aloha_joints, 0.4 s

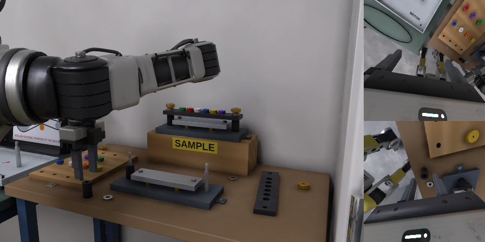R joints 99 40 -106 135 -92 79 24, 287 -119 54, 0 -1 -100, 94 -34 1, 42. L joints 121 46 -94 112 -63 98 -113, 367 168 244, 0 0 -100, 0 -100 0, 110. Torso joints 401. Base. Camera -471 -427 347, 97 9 -21, 9 -100 0
[2.112, 0.802, -1.649, 1.953, -1.104, 1.717, -1.970, 1.00, 1.735, 0.700, -1.847, 2.363, -1.607, 1.371, 0.422, 0.38, 0.401, 0.000, 0.000, 0.000]

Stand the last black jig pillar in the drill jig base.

[2.112, 0.802, -1.649, 1.952, -1.104, 1.717, -1.971, 1.00, 1.710, 0.700, -1.865, 2.361, -1.643, 1.357, 0.425, 0.38, 0.401, 0.000, 0.000, 0.000]
